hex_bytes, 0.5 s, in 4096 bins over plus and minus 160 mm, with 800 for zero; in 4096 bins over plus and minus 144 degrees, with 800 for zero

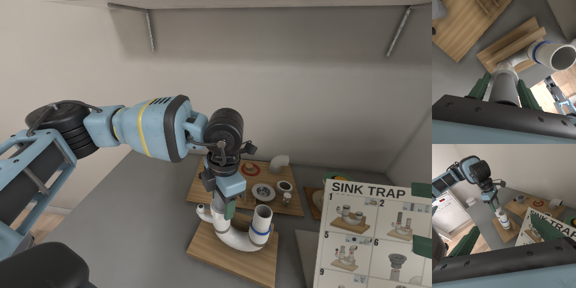R 275 207 147, -68 40 61, 68 4 73, 110. L 15 371 294, -1 100 1, 43 1 -90, 58. Base. Camera 548, 0 55 84, 100 0 0

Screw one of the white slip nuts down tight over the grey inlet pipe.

80080080080080080000080080684E802800A218FD800800800
